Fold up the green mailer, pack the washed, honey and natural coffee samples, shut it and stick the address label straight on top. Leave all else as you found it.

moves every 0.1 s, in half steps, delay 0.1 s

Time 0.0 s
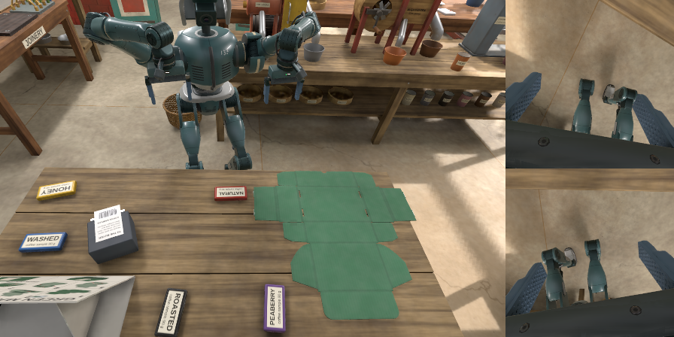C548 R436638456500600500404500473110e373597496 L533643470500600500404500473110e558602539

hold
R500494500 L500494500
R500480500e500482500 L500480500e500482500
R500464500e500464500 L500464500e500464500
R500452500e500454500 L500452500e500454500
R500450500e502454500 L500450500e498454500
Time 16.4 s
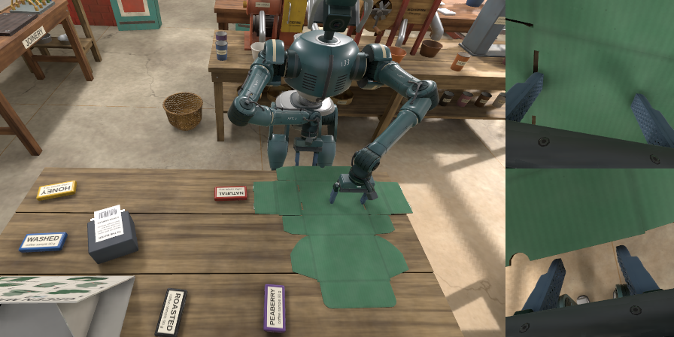C548 R565714450500590457400500499062e496644451 L597706401501600498400501499106e646621449

R499494472500498498500
R499478472
R499460482
R500440474500500500500
R502430461502502500500e484450503
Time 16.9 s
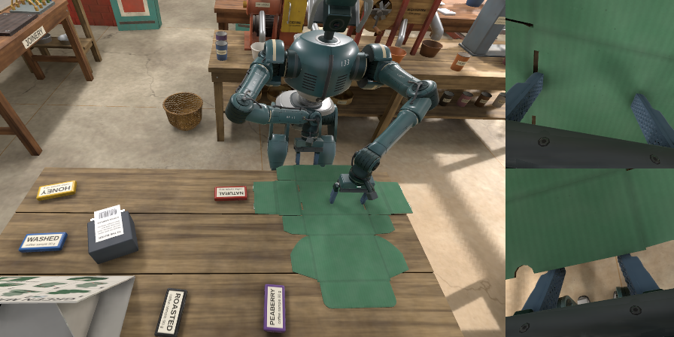C548 R565708446501591458400500497062e493639451 L597706401501600498400501499106e646621449

R501428445507502491500e468450514 Le500512498
R501436433515502481500
R499448425525498465500
R499458421530496450500
R496478419529494444500
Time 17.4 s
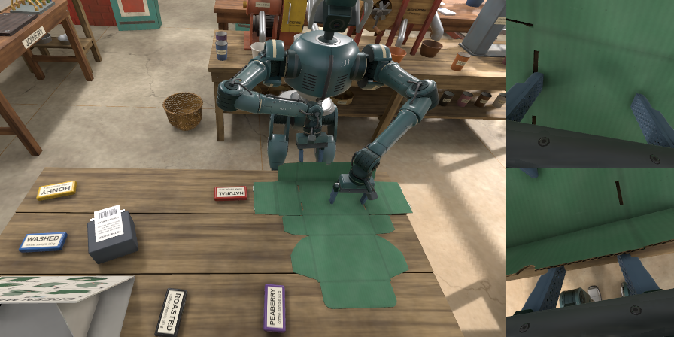C548 R565692432518594472402518496062e479633459 L597706400501600498400501498106e646621449

R494500418524494451500
R496522428515496467500
R499536443
R500540464501500494500
R501540471
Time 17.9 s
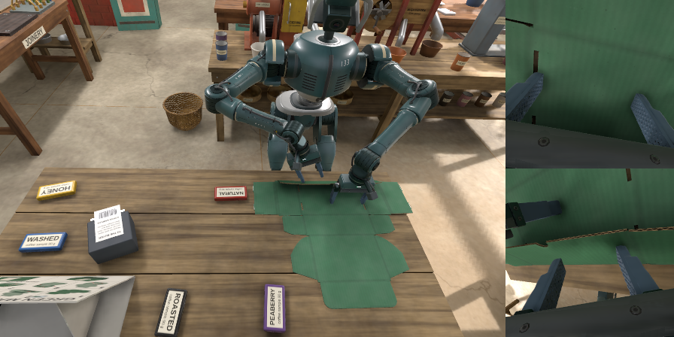C548 R564693417546588487411546498061e474641462 L597706401501600498400501498106e646621449

R500538476
R501534482
hold
hold
hold
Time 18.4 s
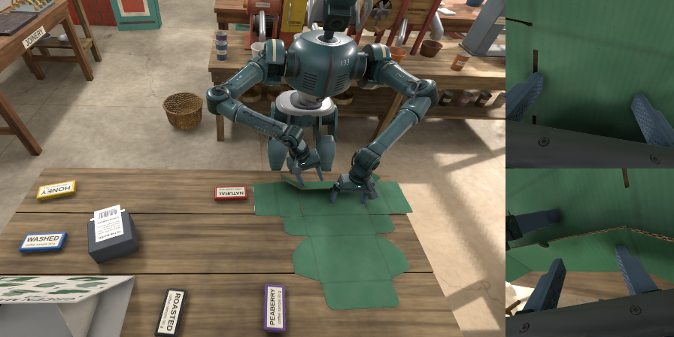C548 R564695416546588487412547499061e475642462 L597706401501600497400501498106e646621449

hold
hold
hold
hold
hold
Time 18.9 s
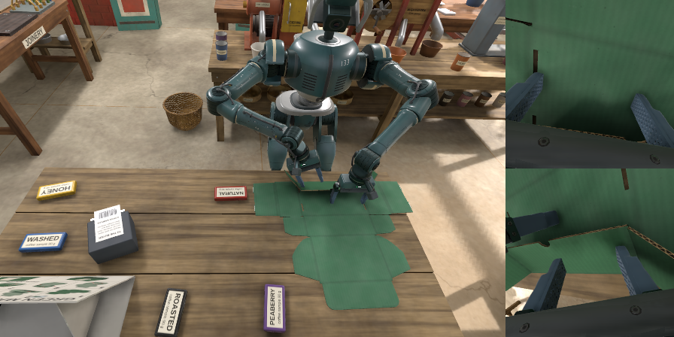C548 R564696415547588487412547499061e475642462 L597706401501600498400501498106e646621449

hold
hold
hold
hold
hold
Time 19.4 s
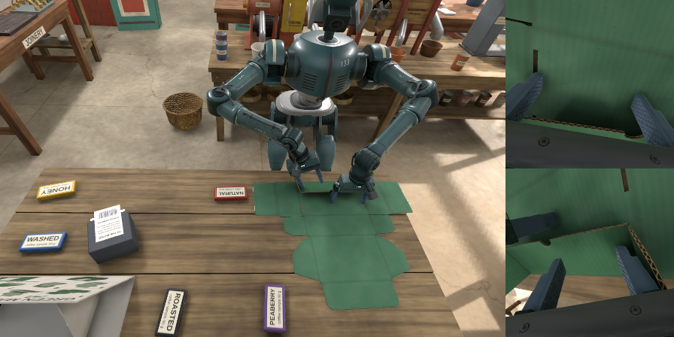C548 R564696415547587487412547499061e475642462 L597706401501600498400501498106e646621449

hold
R500500500500496502500
R499486508499496508500
R502474534499496520500e509458490
R500472561498498535500e517448483
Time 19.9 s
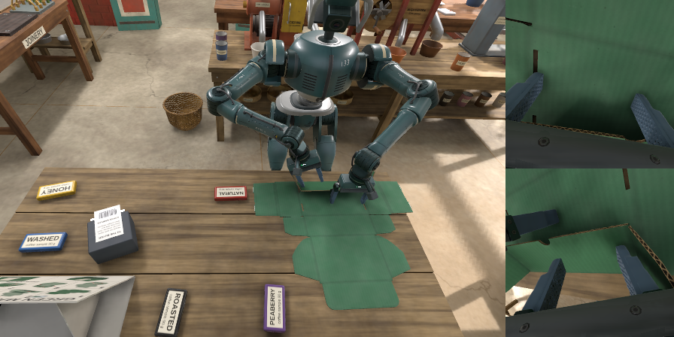C548 R564694416543589487410543497062e476638461 L597706401501600498400501498106e646621449

R497486580499498541500e527456481
R485508582499498541500e528468483
R456528574498500539500e506476497
R426540563500500535500
R400540541500500524500
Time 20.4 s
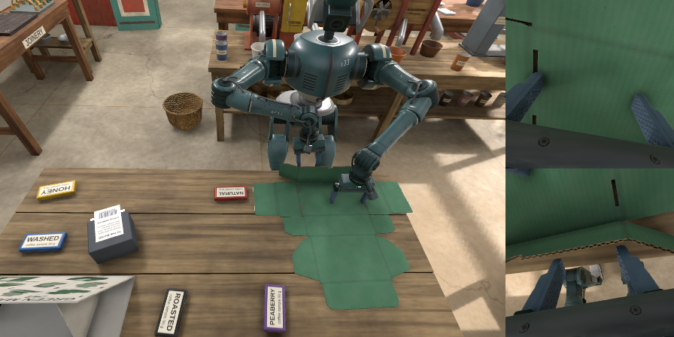C548 R558694436510598486401510496062e478631459 L597706401501600498400501498106e646621449

R390534519500500514500
R396532497
R414528474e448508551
R436522448e474504529
R455520428502500502500e495502505
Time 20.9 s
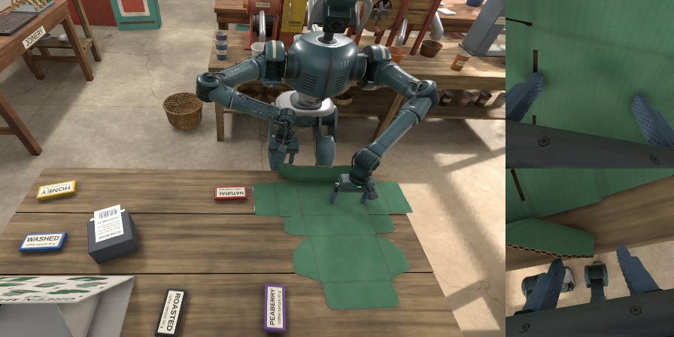C548 R533702437501599486400501496062e463633472 L597706401501600498400501498106e646621449

R474514417504500501500e515506483
R491508412506500501500e529502469
R514504416508500501500e552502451
R540502422513500502500e565504442
R565500438513500502500e579502440
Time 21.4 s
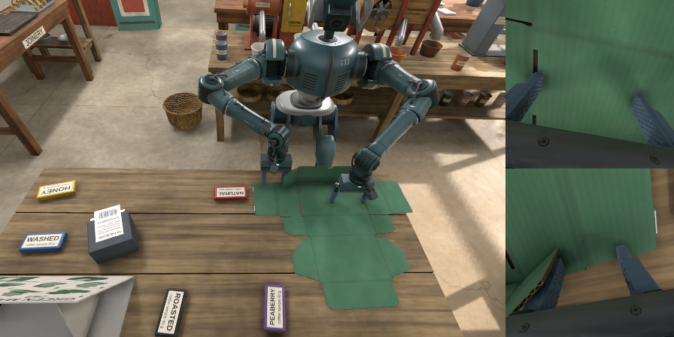C548 R530704416501600491400500496062e473634463 L597706401501600498400501498106e646621449

R580500460512500500500
R585502486512500500500
R577502509512500500500
R559502524508502501500
R544502533506500501500
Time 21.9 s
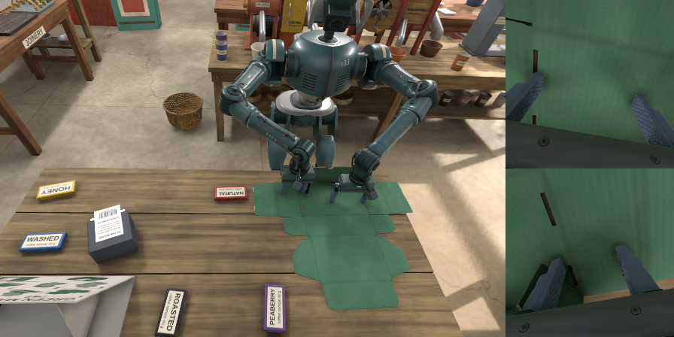C548 R550704411500600503400501495062e490635452 L597706401501600498400501498106e646621449

R530504531
R520502525502500500500
R510502512
R505502503
hold
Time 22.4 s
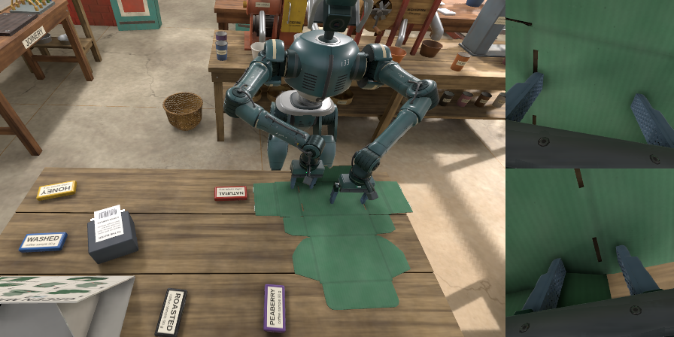C548 R556704418500600505400500496062e492636452 L597706401501600498400501498106e646621449

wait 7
R502504498
hold
hold
hold
R489500486
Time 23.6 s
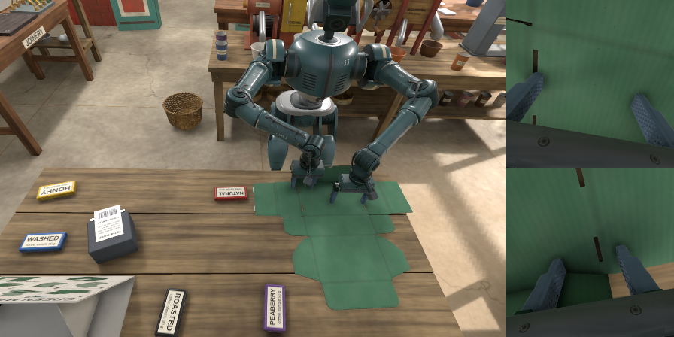C548 R556704418500600505400500496062e492636452 L597706401501600498400501498106e646621449

R475496470e492490501
R448486458494500501500
R427476454488500500500
R431474451486500498500
R450478444483500497500
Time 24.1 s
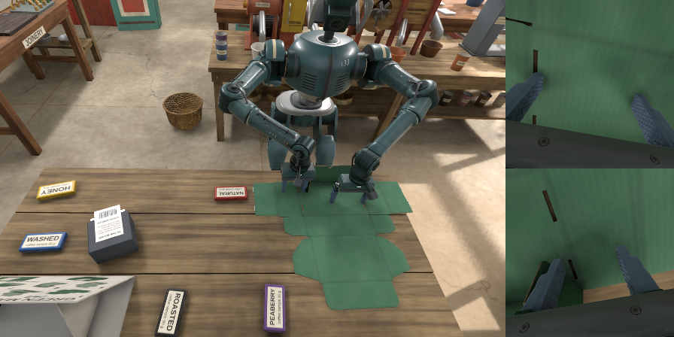C548 R543700408501600498400501496062e484633455 L597706401501600498400501498106e646621449

R473486415477500494500
R491492386470502491500e518502489
R501504372466502490500e526510485
R504514378462502490500e526518485
R503528408466502492500
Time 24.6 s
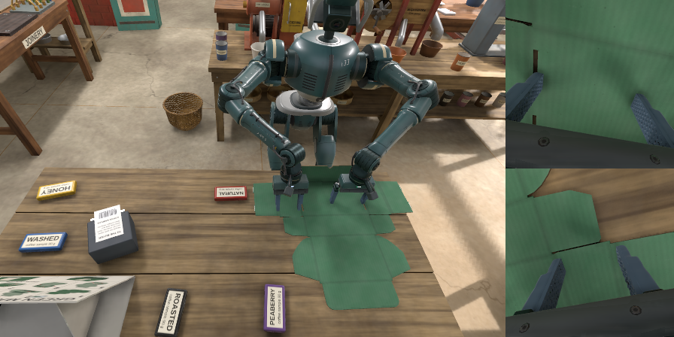C548 R539699381508596472400507496062e487635454 L597706401501600498400501498106e646621449

R504536440472502493500
R505534471483502495500
R502528489491500497500
R502522498
R500520498
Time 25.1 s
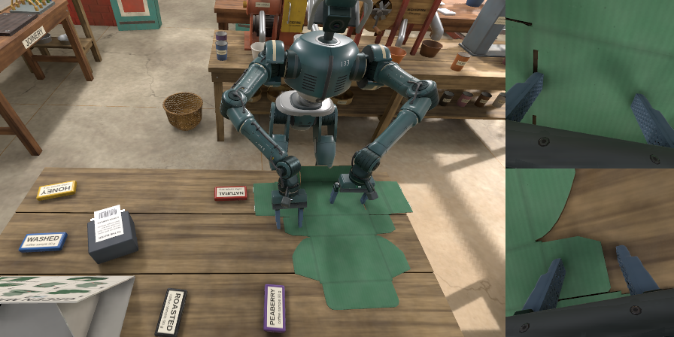C548 R540704373511590458401510496062e488640454 L597706401501600498400501498106e646621449

hold
R500522498
hold
hold
R508516499
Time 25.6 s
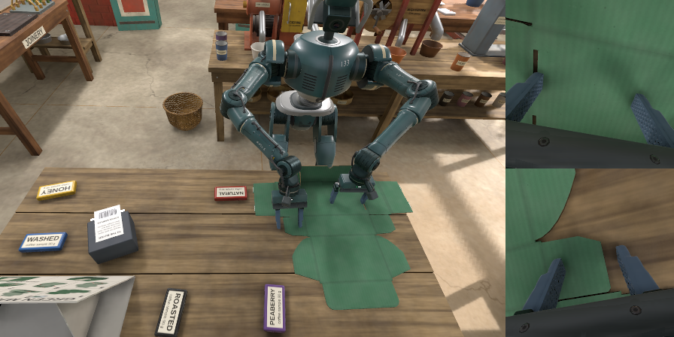C548 R540704373510590458401509496062e488640453 L597706401501600498400501498106e646621449

R514512502
R523508502
R527504506
R525502504
R516502501
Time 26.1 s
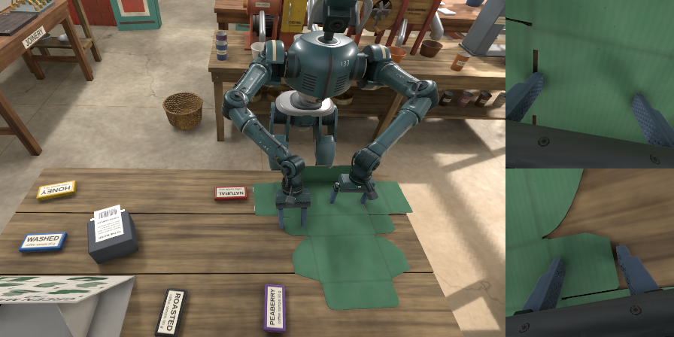C548 R543704374510590458401509496062e490639453 L597706401501600498400501498106e646621449

R510496498
R512488498
R514474500
R522460500
R540448499501498496500
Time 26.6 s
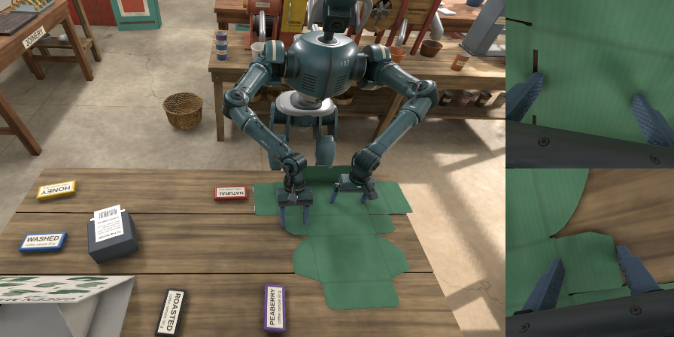C548 R544699374510590458400509496063e490637452 L597706401501600498400501498106e646621449

R561442500503498493500e529470489
R585454502510498486500e544480484
R602478505515496479500e559498478
R609516506518494475500e561520479
R600550503520494474500
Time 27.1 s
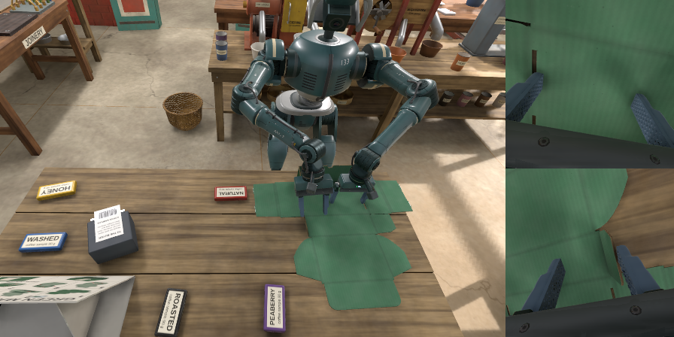C548 R564685375520591465402520496061e501632448 L597706401501600498400501497106e646621449

R569574500517496481500
R536582498514498487500
R532542499506498489500
R520532501
R510520498
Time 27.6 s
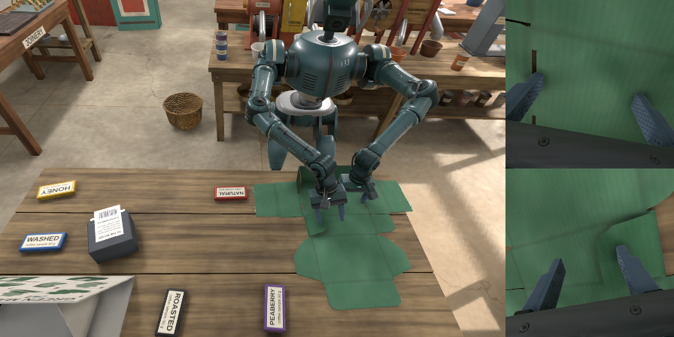C548 R575698376530592474405530496062e510641447 L597706401501600499400501497106e646621449

hold
hold
hold
hold
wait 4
R495488497500500500512 L506514509504502501460
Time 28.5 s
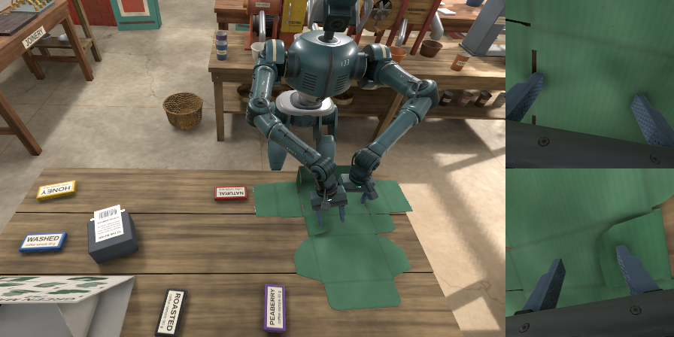C548 R576699376530592474405531496062e511642447 L597706401501600499400501497106e646621449

R487470498499500504500 L512494510502500502460
R470454513502498514500 L525452514502498502460
R461450535508498525500 L535408514500496502465
R479470566517498530500 L541386524496498501500
R503500591525496530500 L545396539494500499500
